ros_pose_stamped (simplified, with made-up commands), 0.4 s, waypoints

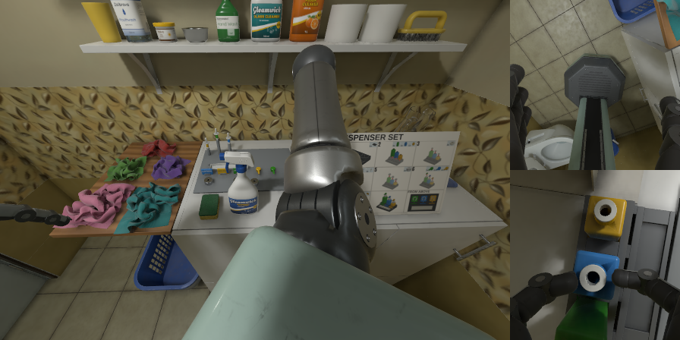R 152 -807 974, -37 29 -88, 69 72 -6, 29, tips 0 -24 128, 23 97 134, 0 23 131, -23 97 134. L 485 29 1132, 0 0 -100, 0 -100 0, 126, tips 0 76 145, 23 -74 147, 0 -74 147, -23 -74 147. Base. Head -61 42. Camera 95 -76 1406, 36 -64 -68, -87 -49 0
right_pose: {position: {x: 0.1520, y: -0.8066, z: 0.9741}, orientation: {x: -0.370, y: -0.896, z: -0.064, w: 0.235}}
right_gripper: {position: 0.0293}
right_thumb: {thumb_x: 0.0000, thumb_y: -0.0245, thumb_z: 0.1283}
right_index: {index_x: 0.0230, index_y: 0.0968, index_z: 0.1343}
right_middle: {middle_x: 0.0000, middle_y: 0.0225, middle_z: 0.1307}
right_ring: {ring_x: -0.0230, ring_y: 0.0969, ring_z: 0.1343}
left_pose: {position: {x: 0.4846, y: 0.0289, z: 1.1317}, orientation: {x: -1.000, y: 0.000, z: 0.001, w: 0.001}}
left_gripper: {position: 0.1261}
left_thumb: {thumb_x: 0.0000, thumb_y: 0.0757, thumb_z: 0.1449}
left_index: {index_x: 0.0230, index_y: -0.0740, index_z: 0.1466}
left_middle: {middle_x: 0.0000, middle_y: -0.0740, middle_z: 0.1466}
left_ring: {ring_x: -0.0230, ring_y: -0.0740, ring_z: 0.1466}
base: {forward: 0.0000, left: 0.0000, turn_left: 0.000}
head: {pan: -1.056, tilt: 0.741}

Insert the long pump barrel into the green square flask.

right_pose: {position: {x: 0.1513, y: -0.8005, z: 0.9797}, orientation: {x: -0.357, y: -0.900, z: -0.057, w: 0.242}}
right_thumb: {thumb_x: 0.0000, thumb_y: -0.0246, thumb_z: 0.1285}
right_index: {index_x: 0.0230, index_y: 0.1021, index_z: 0.1292}
right_middle: {middle_x: 0.0000, middle_y: 0.0227, middle_z: 0.1306}
right_ring: {ring_x: -0.0230, ring_y: 0.1021, ring_z: 0.1292}
left_pose: {position: {x: 0.4848, y: 0.0288, z: 1.1316}, orientation: {x: -1.000, y: 0.000, z: 0.000, w: 0.001}}
